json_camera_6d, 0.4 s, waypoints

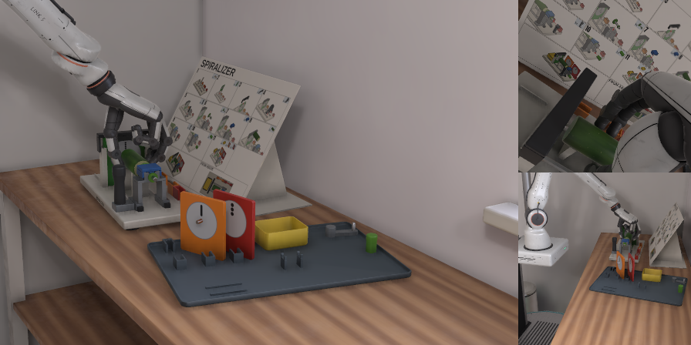R -283 -28 1915, -3 96 29, 90 -10 43, 51, tips 21 30 177, 34 103 178, 9 103 178, -14 58 87, -31 56 81. Base. Camera 1450, 2 -96 -29
{"arm": {"position": [-0.283, -0.028, 1.915], "rotation": [-0.445, -0.272, 0.853, 0.895, -0.102, 0.434], "gripper": 0.051, "thumb": [0.021, 0.030, 0.177], "index": [0.034, 0.103, 0.178], "middle": [0.009, 0.103, 0.178], "ring": [-0.014, 0.058, 0.087], "little": [-0.031, 0.056, 0.081]}, "base": [0.000, 0.000, 0.000]}

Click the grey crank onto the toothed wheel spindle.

{"arm": {"position": [-0.283, -0.053, 1.908], "rotation": [-0.445, -0.272, 0.853, 0.895, -0.103, 0.434], "gripper": 0.051, "thumb": [0.021, 0.030, 0.177], "index": [0.034, 0.102, 0.178], "middle": [0.009, 0.102, 0.178], "ring": [-0.014, 0.058, 0.093], "little": [-0.030, 0.056, 0.084]}, "base": [0.000, 0.000, 0.000]}
